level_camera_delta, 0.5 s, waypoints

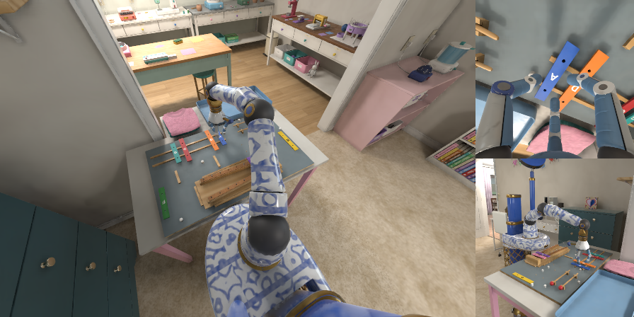R -109 652 678, 0 100 0, -89 0 -46, 46, tips 0 -32 147, 27 15 147, -27 16 147. Base. Camera 720, 0 80 60, 100 0 0

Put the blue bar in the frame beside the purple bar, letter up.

R498533499500501500501t500499500i500500500m501499500 B500500500
